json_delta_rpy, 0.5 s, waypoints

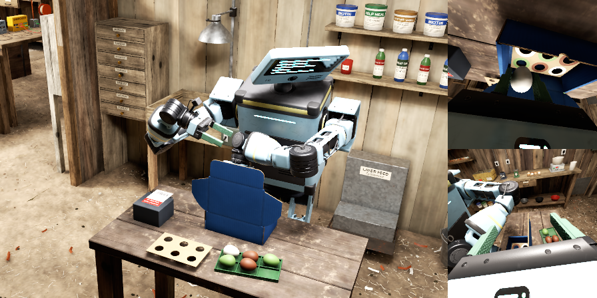R 442 -81 390, -9 94 -32, 99 12 7, 110. L 332 -90 113, 51 0 -86, 1 100 1, 41. Base. Camera 1866 527 1032, -84 -36 -40, -41 91 4

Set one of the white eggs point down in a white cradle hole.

{"right": {"position": {"x": -0.2, "y": 0.0, "z": 0.6}}, "left": {"position": {"x": 1.1, "y": -1.3, "z": -41.1}, "rotation": {"roll": -0.1, "pitch": 0.1, "yaw": 0.0}, "grip": 0.35}, "base": {"forward": -0.4, "left": -0.5, "turn_left": 0.0}}
